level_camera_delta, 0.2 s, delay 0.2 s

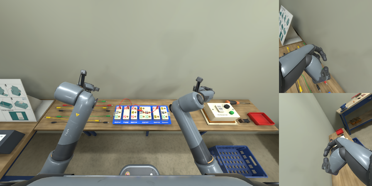R 350 381 385, 17 37 91, 96 15 -24, 0, tips 17 36 107, 25 54 108, 6 44 72, -13 40 64. L -269 398 400, 41 70 59, 89 -16 -43, 9, tips 17 -28 107, 26 -64 109, 6 -44 75, -13 -40 67. Base. Head 0 48. Camera 626, 0 74 67, 100 0 0

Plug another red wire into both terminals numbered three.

R461508495478473475505t500495500i501508501m500500504r500500502 L500500500500500500499t500500500i500500500m500500500r500500500 B500500500
